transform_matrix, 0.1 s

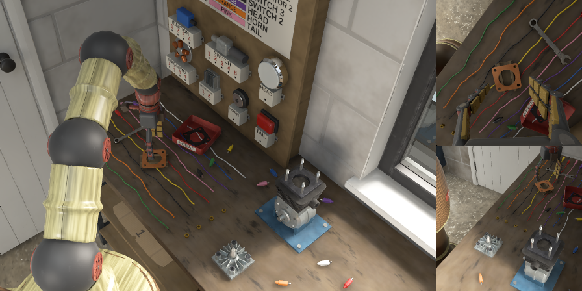R 698 149 81, 0 0 -100, 97 24 1, 96. Base. Camera -320 -410 1306, 65 21 -73, 32 -95 2
matrix: -0.243 0.970 0.005 0.698 0.970 0.243 0.003 0.149 0.002 0.005 -1.000 0.081; gripper: 0.096
base: 0.000 0.000 0.000

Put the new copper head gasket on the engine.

matrix: -0.363 0.932 -0.001 0.689 0.932 0.363 0.001 0.158 0.001 -0.001 -1.000 0.078
